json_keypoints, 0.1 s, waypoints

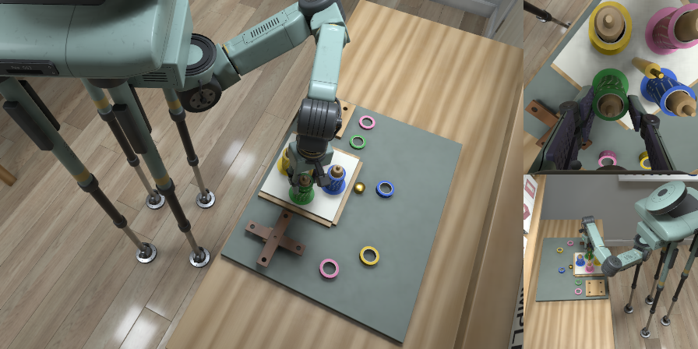R 508 -235 971, 0 0 -100, 94 34 0, 43. Base. Camera 419 -686 1819, -2 48 -88, 100 3 0
{"arm": {"points": [508.3, -235.3, 1090.9, 478.2, -245.8, 970.9, 537.6, -224.3, 970.8]}, "base": [0.0, 0.0, 0.000]}

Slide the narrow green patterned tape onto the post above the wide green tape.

{"arm": {"points": [507.7, -234.7, 1087.6, 480.2, -245.3, 967.6, 535.5, -224.8, 967.6]}, "base": [-0.3, 0.0, 0.000]}
